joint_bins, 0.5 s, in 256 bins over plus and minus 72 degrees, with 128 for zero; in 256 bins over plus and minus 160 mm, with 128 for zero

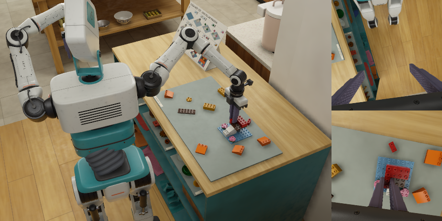R joints 112 47 97 102 79 64 -65, 16 -650 881, 0 0 -100, -99 -14 0, 14. L joints 128 6 -100 72 -53 97 -116, 440 -6 1171, 0 0 -100, 0 100 0, 128. Torso joints 370. Base. Camera -1179 69 2165, 71 -22 -67, -32 -95 -3

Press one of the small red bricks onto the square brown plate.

128 129 129 127 128 128 128 0 128 128 128 128 128 128 128 255 128 128 128 128
